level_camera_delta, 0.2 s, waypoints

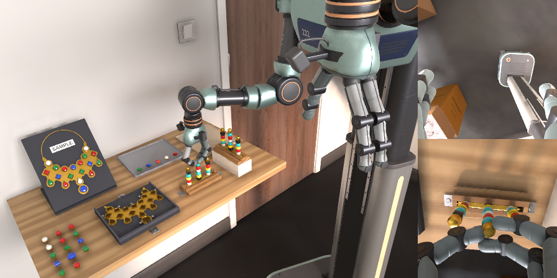R -87 646 979, 0 100 1, 68 -1 73, 0, tips 0 -11 131, 12 13 132, -12 -3 126. L 162 244 427, 0 100 0, -29 0 96, 126, tips 0 75 145, 12 -74 147, -12 -74 147. Base. Camera 739, -4 49 87, 100 8 0

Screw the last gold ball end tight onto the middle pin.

R500501500499507500500t500515490i500478485m500496497 L500500500500500500500 B500500500
